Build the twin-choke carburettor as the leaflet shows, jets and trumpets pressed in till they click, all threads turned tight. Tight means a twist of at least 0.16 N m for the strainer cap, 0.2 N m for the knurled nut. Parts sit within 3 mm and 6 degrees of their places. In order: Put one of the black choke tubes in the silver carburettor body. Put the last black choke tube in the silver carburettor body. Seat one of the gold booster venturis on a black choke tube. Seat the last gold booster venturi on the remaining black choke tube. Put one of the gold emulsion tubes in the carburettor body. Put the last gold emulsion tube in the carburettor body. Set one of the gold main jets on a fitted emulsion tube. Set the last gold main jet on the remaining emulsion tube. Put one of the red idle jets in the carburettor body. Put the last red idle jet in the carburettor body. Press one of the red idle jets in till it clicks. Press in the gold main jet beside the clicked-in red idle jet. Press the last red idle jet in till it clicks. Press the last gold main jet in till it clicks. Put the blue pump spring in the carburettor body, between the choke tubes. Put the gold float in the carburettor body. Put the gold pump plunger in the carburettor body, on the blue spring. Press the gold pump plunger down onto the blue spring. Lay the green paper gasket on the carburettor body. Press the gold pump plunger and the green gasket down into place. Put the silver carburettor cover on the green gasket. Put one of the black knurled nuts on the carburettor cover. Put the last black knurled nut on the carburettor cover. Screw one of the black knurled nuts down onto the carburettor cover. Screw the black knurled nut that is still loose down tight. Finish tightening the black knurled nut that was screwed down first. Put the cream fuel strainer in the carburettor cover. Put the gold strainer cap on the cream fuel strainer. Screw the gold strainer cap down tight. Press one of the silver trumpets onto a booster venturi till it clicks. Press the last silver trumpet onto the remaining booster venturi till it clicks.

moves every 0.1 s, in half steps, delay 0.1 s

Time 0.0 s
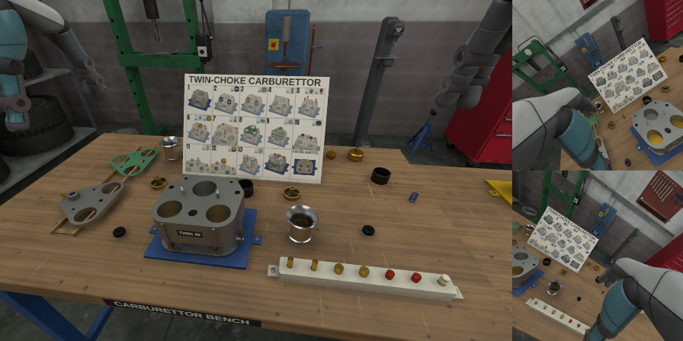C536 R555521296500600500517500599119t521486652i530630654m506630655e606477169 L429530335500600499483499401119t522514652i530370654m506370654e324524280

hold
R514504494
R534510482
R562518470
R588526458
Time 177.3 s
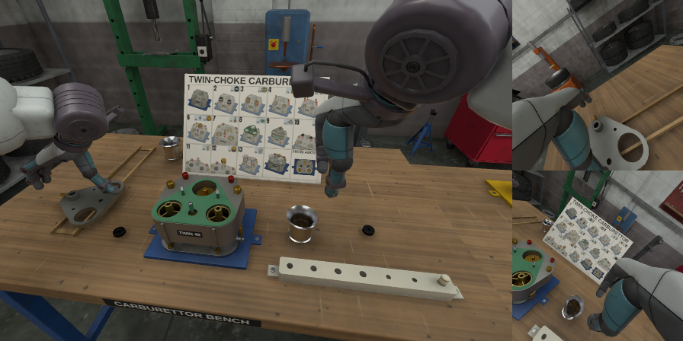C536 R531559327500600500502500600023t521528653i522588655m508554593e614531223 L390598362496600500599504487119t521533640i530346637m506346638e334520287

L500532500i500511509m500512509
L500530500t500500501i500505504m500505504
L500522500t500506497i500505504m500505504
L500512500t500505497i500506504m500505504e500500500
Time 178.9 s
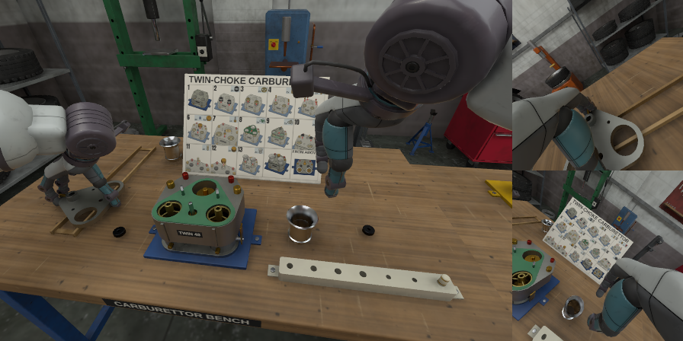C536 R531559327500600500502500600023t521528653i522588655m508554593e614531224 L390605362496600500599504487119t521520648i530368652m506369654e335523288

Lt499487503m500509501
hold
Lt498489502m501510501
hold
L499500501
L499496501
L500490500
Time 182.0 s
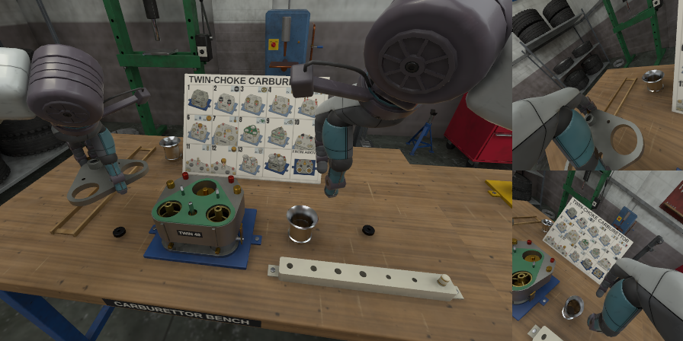C536 R531559327500600500502500600023t521528653i522588655m508554593e614531223 L418577354496600502574505433119t521519649i530367652m506368655e337508285

L568464481500536500500
L572476479500536500500
L579484477499538499500
L585492477499540499500e526492513
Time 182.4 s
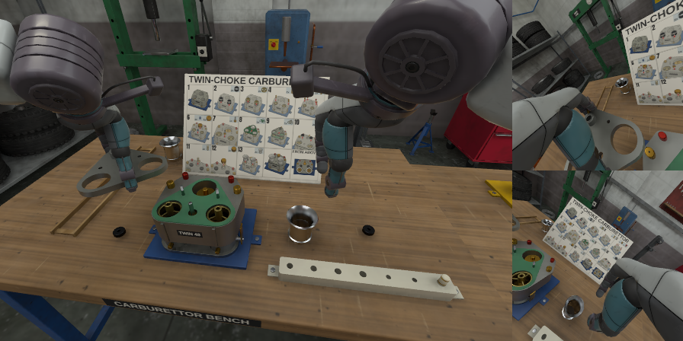C536 R531559327500600500502500600023t521528653i522588655m508554593e614531223 L433569350496600503552505415119t522519649i530368652m506369655e341503286

L588496477500540497500e529490513
L591496476500542497500e531492514
L589498475499542499500e531500517
L586498475500542500500e531500517
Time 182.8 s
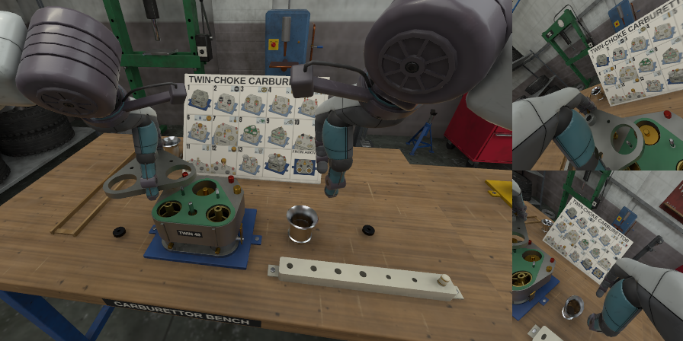C536 R531559327500600500502500600023t521528653i522588655m508554593e614531223 L452568344497600503525504403119t522519649i530368652m506369655e348502289

L582502477500538497500e529502515
L566504484500532497500
L545510489499526499500
L525514493499520499500
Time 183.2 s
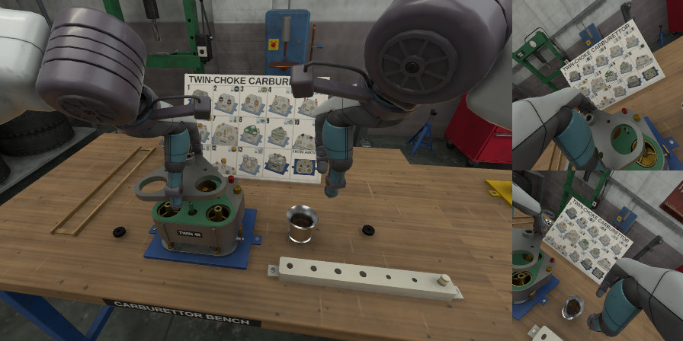C536 R531559327500600500502500600023t521528653i522588655m508554593e614531224 L469569339498600504497504400119t522519649i530368652m506369655e354502293

L511516497500514497500
L503510500
hold
hold
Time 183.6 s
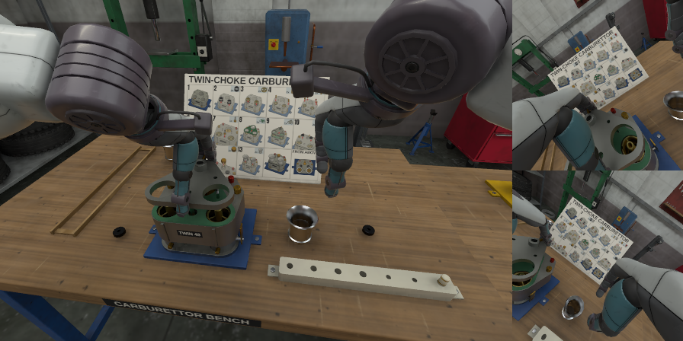C536 R531559327500600500502500600023t521528653i522588655m508554593e614531223 L472572339499600504486503401119t522519649i530368652m506369655e354505294

L501506499500502500500
L501516499500504500500
L500518500
L499514499t497491502i498515504
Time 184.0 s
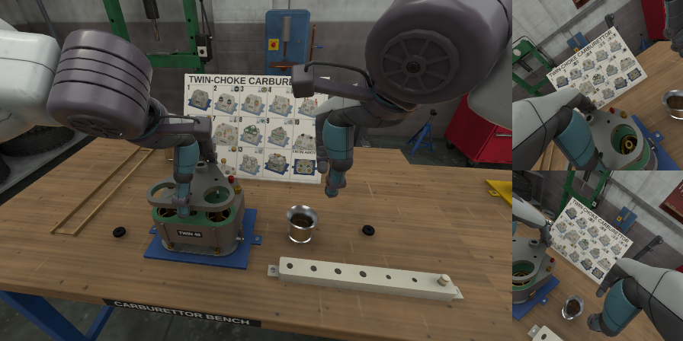C536 R531559327500600500502500600023t521528653i522588655m508554593e614531223 L473573338500600504485504401119t522519649i530368652m506369655e354506294

L499510499e500500500
L500508500e500498500
hold
hold
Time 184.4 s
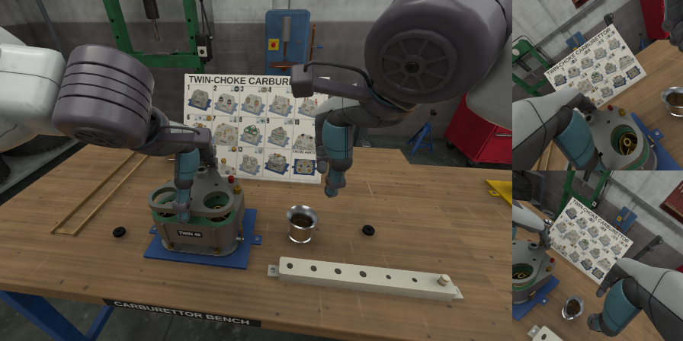C536 R531559327500600500502500600023t521528653i522588655m508554593e614531223 L472576338500600504485504401119t521519649i530368653m506369655e354506294

hold
hold
L500506497501502501500
L500514497t499493501i498511503m502508501
L499518499t500498500i499504501m501503500
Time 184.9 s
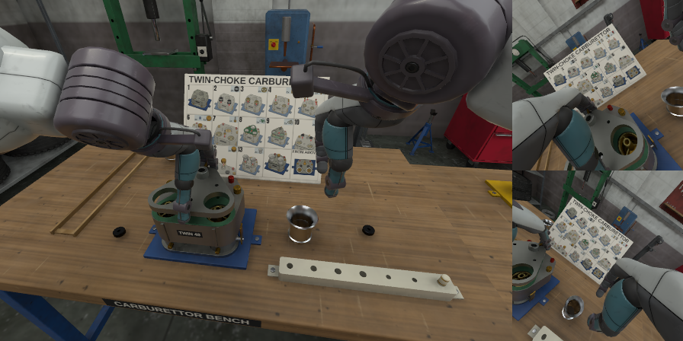C536 R531559327500600500502500600023t521528653i522588655m508554593e614531223 L472577338499600504484504401119t521519649i530368653m506369655e354507294

L500516500501500499500t500501500i500500499m500499500
Lt500501500i500499500
Li500499499m500499499
Lt500501499i500498499m500498499
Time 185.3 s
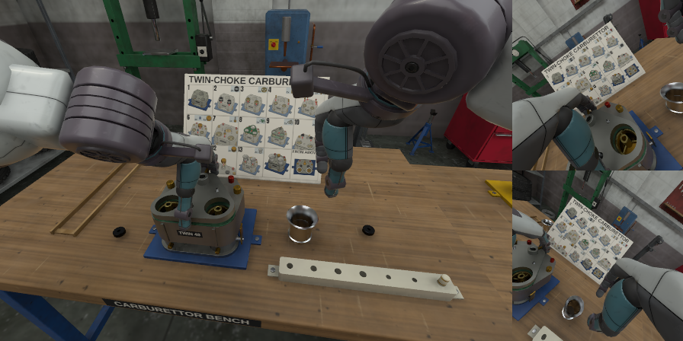C536 R531559327500600500502500600023t521528653i522588655m508554593e614531223 L472580338500600505484505401119t521521648i530367652m506367655e354509295

Lt500504497i500494496m500493495
Li500492495m500493495
Lt500502499i500492495
Lt500499500i500494496
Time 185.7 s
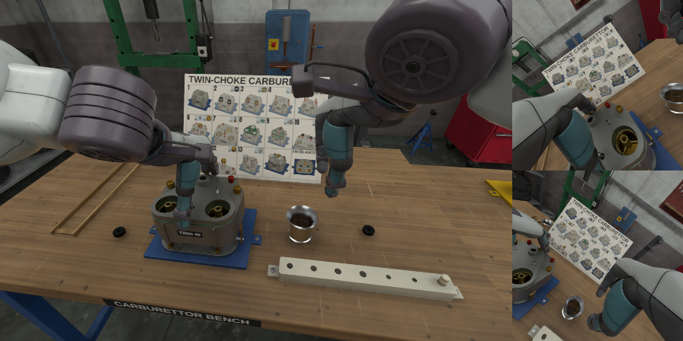C536 R531559327500600500502500600023t521528653i522589655m508554593e614531223 L472580338500600505484505401119t522525646i530366652m506362651e354509295

L500498500i500495496
L500480500
L500462500e500478492
L499454499e497472489
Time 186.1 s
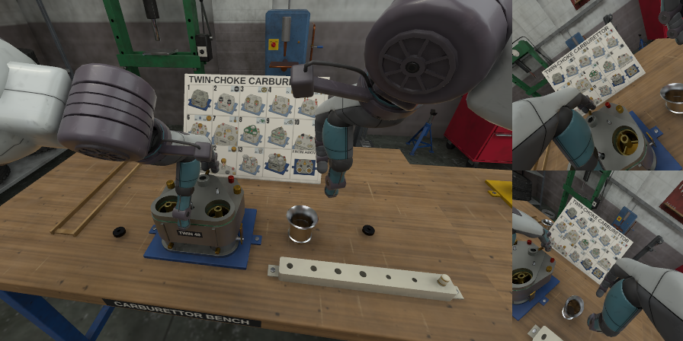C536 R531559327500600500502500600023t521528653i522589655m508554593e614531223 L472579338500600505484505401119t522523646i530362649m506360649e353508295

L499460499
L500476500
hold
hold
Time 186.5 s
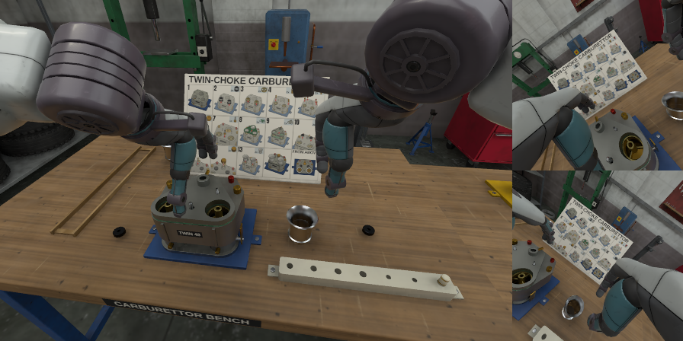C536 R531559327500600500502500600023t521528653i522589655m508554593e614530223 L472571338500600505484505401119t522523646i530360647m506360649e353504293

hold
hold
Lt500500501i499502501m500509501
Lt500497503i496505503m500538498
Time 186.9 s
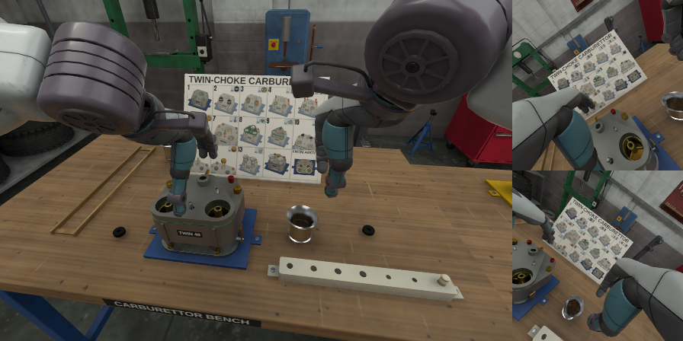C536 R531559327500600500502500600023t521528653i522589655m508554593e614530223 L472571338500600505484505401119t522523646i530360647m506360649e353504293

Lt500493505i493508505m501574473
Lt500490505i493509504m502571455
Lm502545452
hold
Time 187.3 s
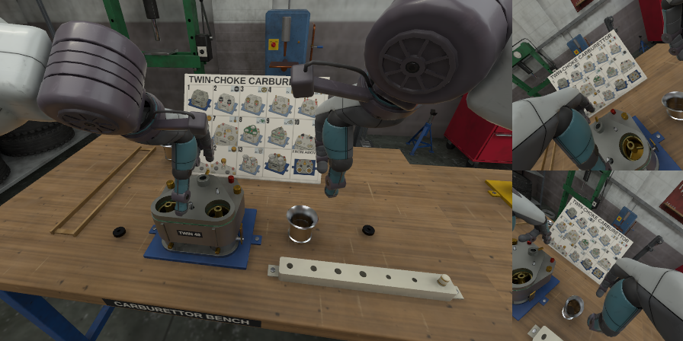C536 R531559327500600500502500600023t521528653i522589655m508554593e614530223 L472571338500600505484505401093t521516651i523369652m507437616e353504293

hold
Lm500502493
Lm500501495
hold
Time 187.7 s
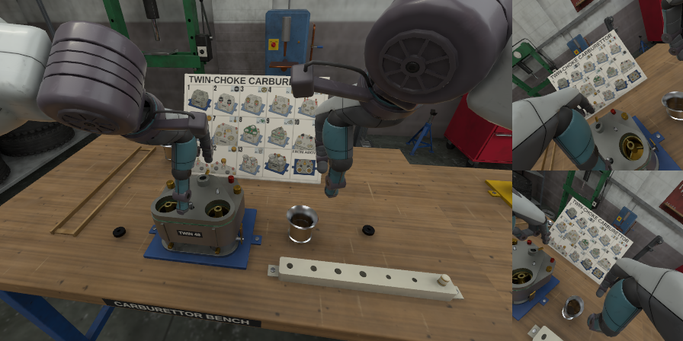C536 R531559327500600500502500600023t521528653i522589655m508554593e614530223 L472571338500600505484505401085t522513652i522370652m508445595e353504293

L496496499t500492501i500510502
L484484499500498500500t500489501i500514502
L463476496500496500500t500487501i500515502
L432482493500492500500t500488500i500512500e443496468
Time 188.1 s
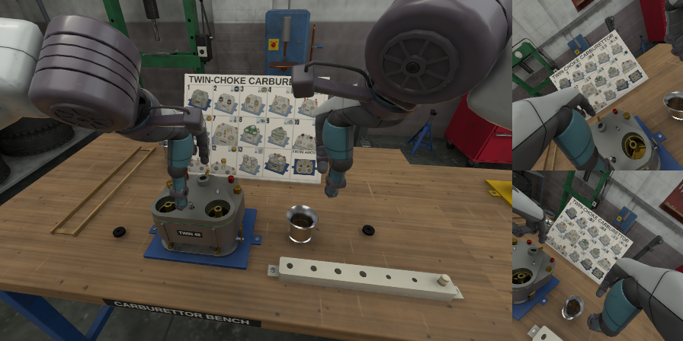C536 R532559327500600500502500600023t521528653i522589655m508554593e614530223 L470569338500600505485505401071t522505653i522382654m508446593e352504292

L406494491499490499500t500489500i500511500e424504456
L390498491499490499500t500489500i500511500e412516448
L386504489497490500500t500489500i500511500e405536447
L386510489499490501500t500488500i500511500e406558449
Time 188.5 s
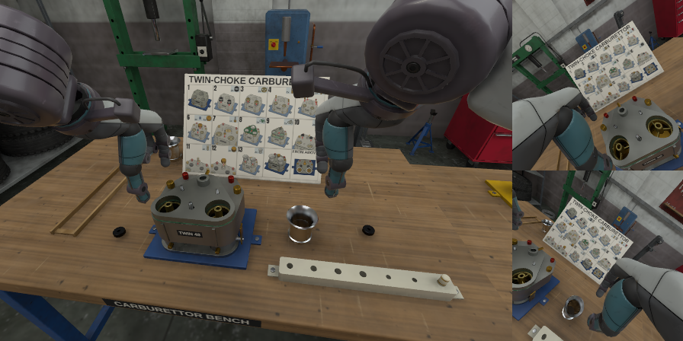C536 R531559327500600500502500600023t521528653i522589655m508554593e614531223 L450567336500600505492505400050t522491653i522396655m508446593e337505284

L395518492499492501500t499489500i500511500e418556448
L415524494499492501500t499490500i500511500e435538453
L436538494499492501500t500491500i501510500e454528464
L453566496499492501500t500491500i500505500e466536478
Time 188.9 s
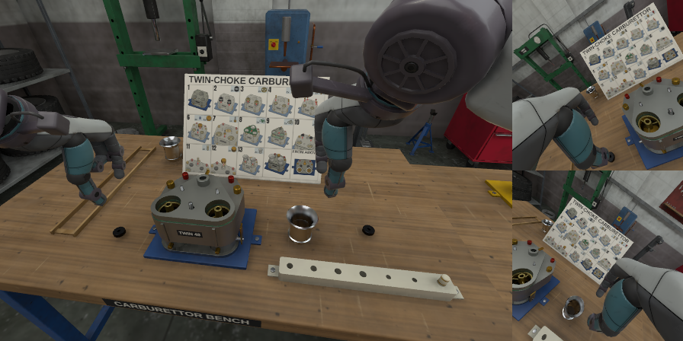C536 R531559327500600500502500600023t521528653i522589655m508554593e614531223 L430571335500600504498504400030t521478653i522409655m508446593e319515273

L464590498500490500500t500502500i500501500e478540488
L474604499500490500500t501497499i501506499m500500499e490542499
L484596499500492500500t501500500i500502500m500499500e497540506
L492572500500494500500t500496500e497528506
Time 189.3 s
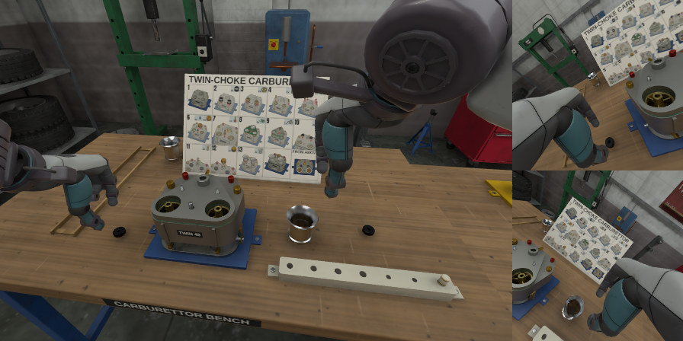C536 R531559327500600500502500600023t521528653i522589655m508554593e614531223 L423590334500600503504503400024t521474653i523415654m508446593e314523270

L496544499500496500500t500497501m500500501
L499520499t500496500i500504500m500500499
Lt499500500i500499500m500501500
Lt500499500i500499500
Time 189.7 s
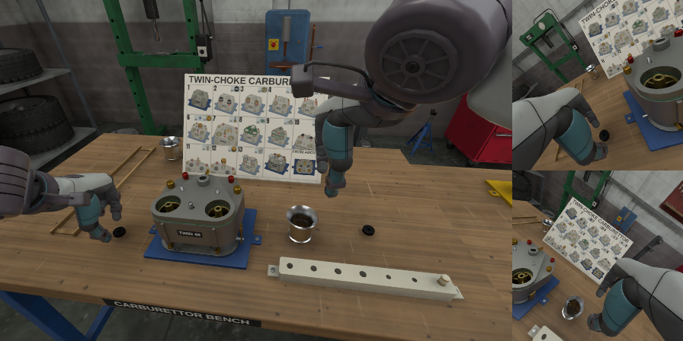C536 R531559327500600500502500600023t521528653i522589655m508554593e614530223 L422598334500600503507503400019t522470653i523416655m508446592e314528271

Lm500500501
L499504504t500499500
L499514513
L498524517
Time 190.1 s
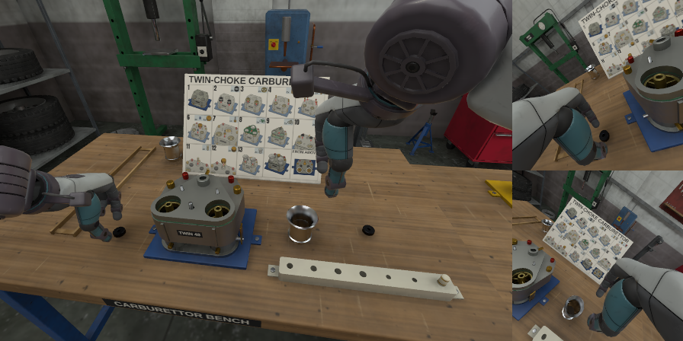C536 R531559327500600500502500600023t521528653i522589655m508554593e614530223 L422599335500600503507503400020t521470653i523414655m508446593e314528271

L499532513
L500530506t500497500i500502500
L501520499t500495500i500505500
hold
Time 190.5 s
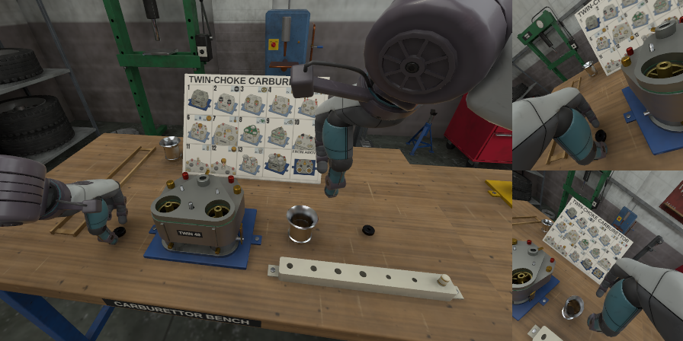C536 R531559327500600500502500600023t521528653i522589655m508554593e614530223 L422605337500600503507503400018t522469653i523415655m508446593e314531272

L500502500t500496500i501505500
Lt500496500i501505500
L500502500i501505500
Lt500499500i500502500
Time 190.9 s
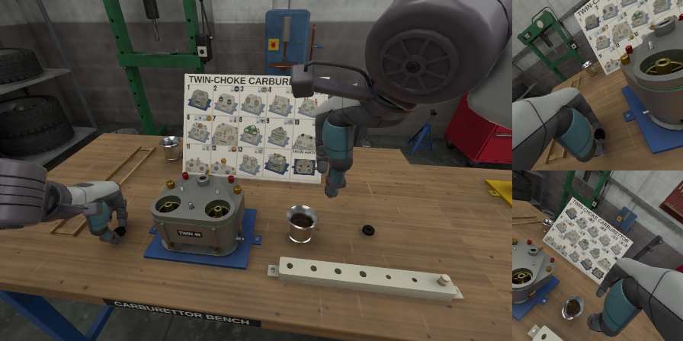C536 R531559327500600500502500600023t521528653i522589655m508554593e614530223 L422605337500600503507503400010t522464653i524420655m508446593e314531272

Lt500498499i500503499m500500499
Lt500494498i500506498m500500496
Lt501491498i501508498
Lt501491498m500500496
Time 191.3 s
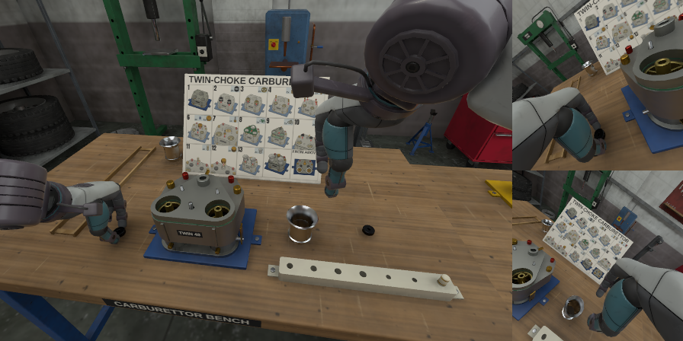C536 R531559327500600500502500600023t521528653i522589655m508554593e614530223 L422606336500600503507503400009t521463653i523422655m509446591e314531272

L500492500t501491498i501508498m500500496
Re501500501 L500474500m500500496e500484497
L507450501500504500500m500500496e503474497
L521426503500508500500m500500496e507464501
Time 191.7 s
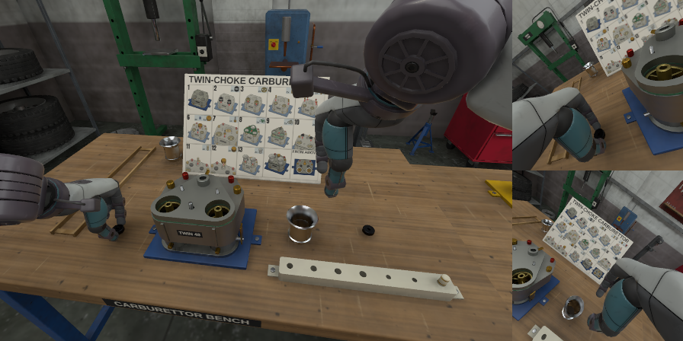C536 R531559327500600500502500600023t521528653i522589655m508554593e614530223 L422602337500600503506503400008t521463653i523422655m509445586e314530272

L536408505500510500500e520458510
L548396506499512501500m500500496e529452518
L557394508499512501500e534448522
L564404509500512500500m500500497e541448526
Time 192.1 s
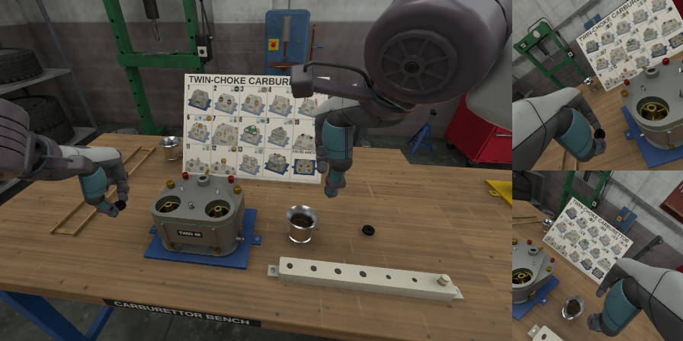C536 R531559327500600500502500600023t521528653i522589655m508554593e614531224 L430582338500600503498503400009t521463653i523422655m509445582e318522274

L570424509500512500500m500499498e550454531
L581450511500512500500
L590474513500510500500
L597488514500510500500e576480549
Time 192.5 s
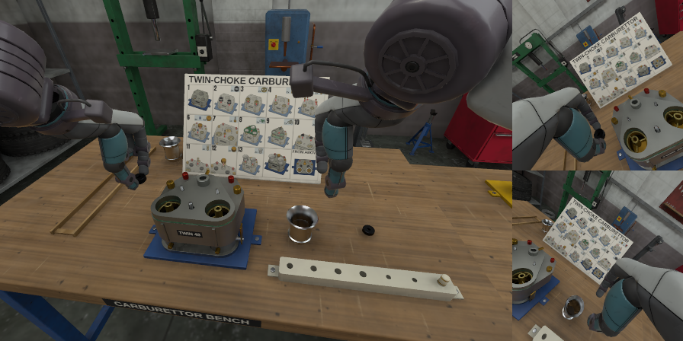C536 R531559327500600500502500600023t521528653i522589655m508554593e614531224 L446568339500600503490503401009t521463653i523422655m509444579e328512281

L589498512501510499500e568486541
L560512508501508499500e543498527
L529518504
L509514502
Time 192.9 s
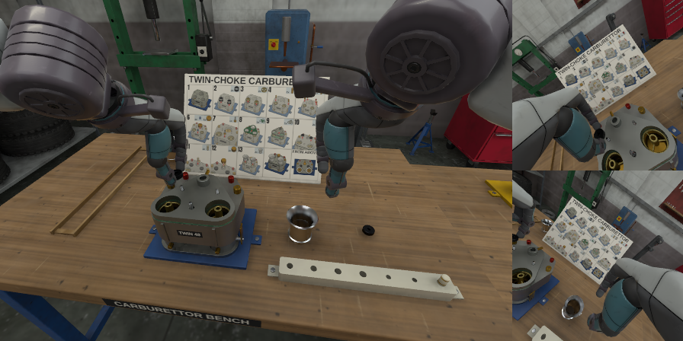C536 R532559327500600500502500600023t521528653i522589655m508554593e614531224 L462569342500600503484503401009t521463653i523422655m509444579e343509289

L500504500501502499500
hold
hold
L501504499
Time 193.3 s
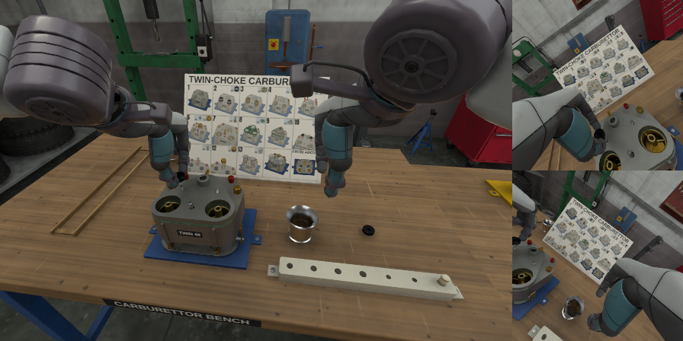C536 R531559327500600500502500600023t521528653i522589655m508554593e614531224 L462570342500600504483504402009t521463653i523422655m509444579e343510290

L501510499
L500514497
L499514499
L499510501
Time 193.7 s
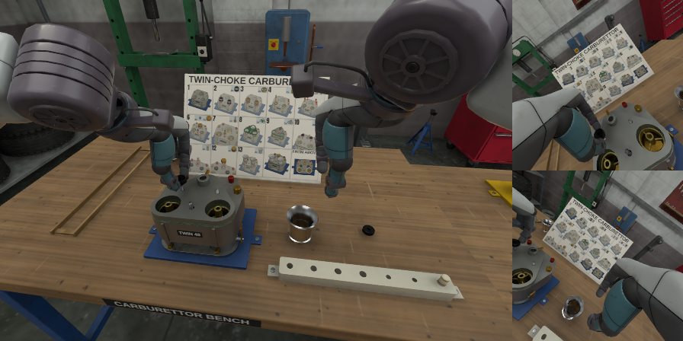C536 R531559327500600500502500600023t521528653i522589655m508554593e614531224 L462572341500600504483504402009t521463653i523422655m509444579e343511290

L499508501
L500504500
hold
hold
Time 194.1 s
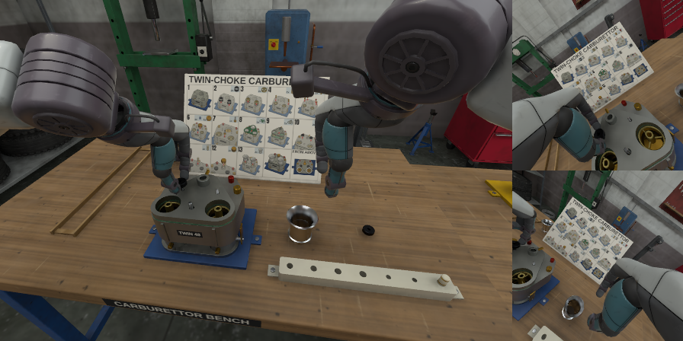C536 R531559327500600500502500600023t521528653i522589655m508554593e614531224 L462574341500600504483504402009t521463653i523422655m509444579e343512291

L500506500497500500500t501496499i500504499
L501510501t499500500i500501500
L500508503t500501500i500499500
Lt500501500
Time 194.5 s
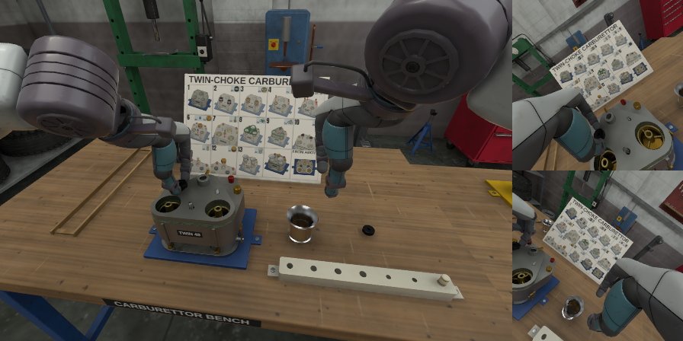C536 R531559327500600500502500600023t521528653i522589655m508554593e614531224 L462575342500600502483502401010t521464653i523421655m509444579e343513291

Lt501501500i500499500
Li500498500
Lt500505500i499494500m500500501
Lt500505500m500499504
Lm500500507
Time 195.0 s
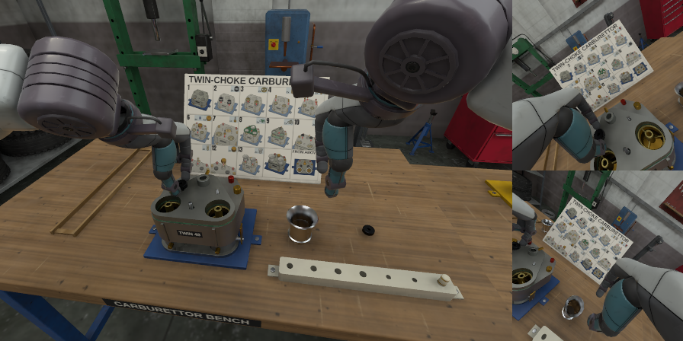C536 R531559327500600500502500600023t521528653i522589655m508554593e614531224 L462575342500600503483503401014t521466653i523419655m509444579e343513291

Lm500500507
R503504500500502500500t500503500i500497500 L501498499m500502509
R517520505500508500500 L500480500m500502505e501484496
R536540508501516499500 L499464499t501501500i500499500m500501505
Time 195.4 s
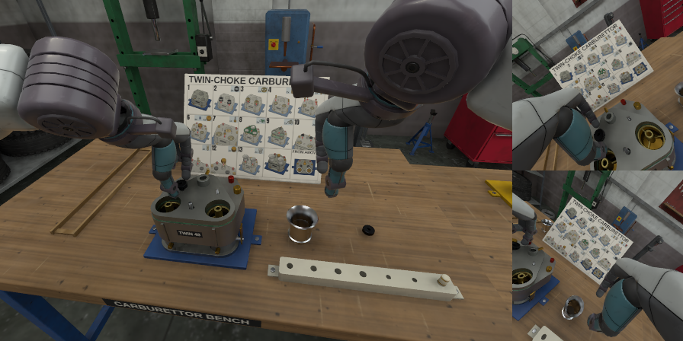C536 R532559327500600500503500600022t521528653i522588655m508554593e614531223 L462575342500600502483503401020t521470653i522414655m509445588e343513291

R557564514503526500500t500501500 L490460499t501503500i500497500
R572584516503534500500 L476470500
R579592520504536498500e513528474 L446476503t500502500
R579592520504538498500 L418482502
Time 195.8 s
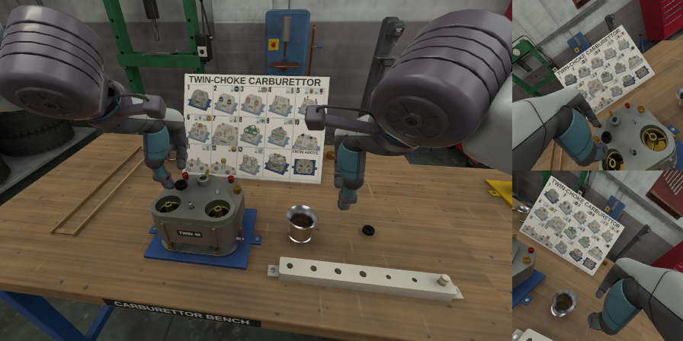C536 R543572329500600501520499598019t521530654i522586655m508554593e616536220 L460568341500600503483503401022t522472653i523412655m509446592e341510289

R578590518504538498500 L395484500497502500500
R572586516503534497500 L388486499e411522434
R556568515503528497500e503522497 L388486502497502500500e415520430
R539548511503520497500e500512500 L388486502e424522429
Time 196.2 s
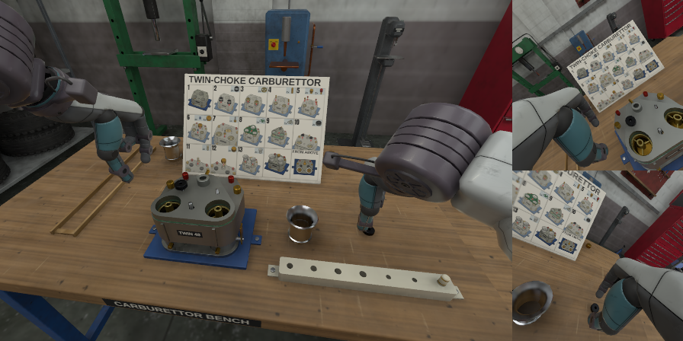C536 R559591333501600503545497589019t521530654i522586655m508554593e618543216 L440564342500600502482502402023t522472653i522412655m509446592e324513278

R519522506501510499500 L391484502497500500500e428524430
R506510500 L398488500e440522435
L422490500499502501500
L448492502499502501500
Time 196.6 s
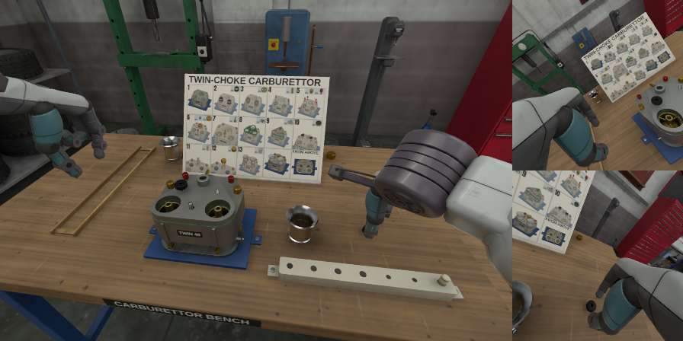C536 R564597335502600504553496585019t521530654i522586655m508554593e618544216 L417561342501600500481501402023t522472653i522412655m509446592e309518263

L475498501
L493500502
hold
hold
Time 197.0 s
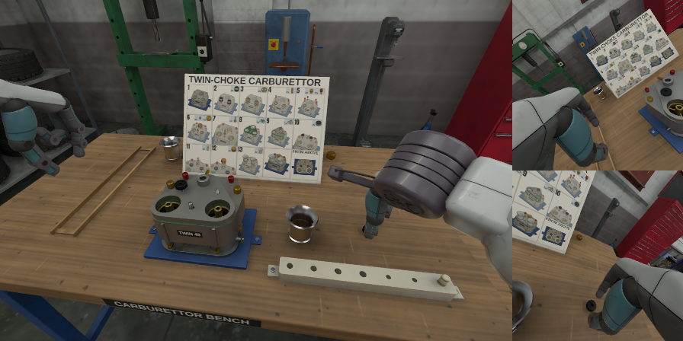C536 R564597335502600504553496585019t521530654i522586655m508554593e618544216 L410560342501600500480500402023t522472653i522412655m509446592e305520258

R505510510
R508520518501500501500
R506532514
R503534505t500502500i500497500
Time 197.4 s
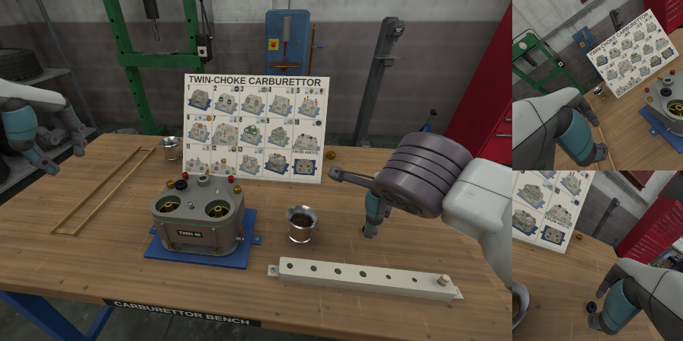C536 R565599337502600504553495585019t521530654i522586655m508554593e617545217 L410560342500600500480500402023t522472653i522412655m509446592e305520258

R500524500t500506500i500494500
R500510500
Rt500505500i501494500
Rt500505500i501494500
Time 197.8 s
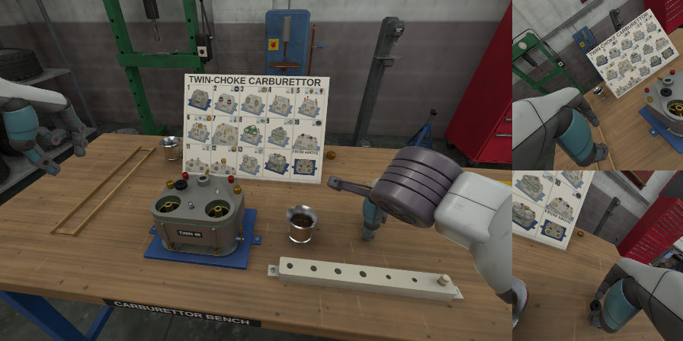C536 R565604337502600504553495585012t521535654i523581655m508554593e617547217 L410560342500600500480500402023t522472653i522412655m509446592e305520259

R500502500t500505500i501494500
Rt500502499i500498499
Rt501505498i501495498m500500498
Rt501509497i501491497m500499496
